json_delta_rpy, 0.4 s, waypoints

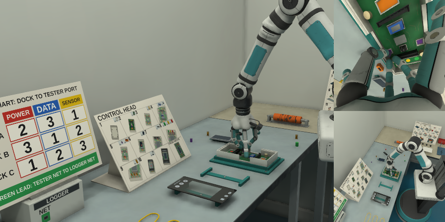R 448 -227 55, -4 -13 -99, 100 -9 -3, 15, tips 0 -15 147, 112 -36 130, 9 13 146, -9 12 146, -112 -36 130. Base. Camera 214 1349 616, 34 -91 -25, -94 -34 -3

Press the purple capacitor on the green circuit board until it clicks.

{"arm": {"position": {"x": -1.9, "y": -1.1, "z": 0.3}, "rotation": {"roll": 3.4, "pitch": -0.6, "yaw": 2.8}, "grip": 0.00, "thumb": {"thumb_x": 0.0, "thumb_y": 8.4, "thumb_z": -0.7}, "index": {"index_x": 0.4, "index_y": 0.2, "index_z": -0.1}, "middle": {"middle_x": -4.7, "middle_y": -6.4, "middle_z": 0.3}, "ring": {"ring_x": 4.1, "ring_y": -5.8, "ring_z": 0.2}, "little": {"little_x": -1.0, "little_y": -0.7, "little_z": -1.1}}}
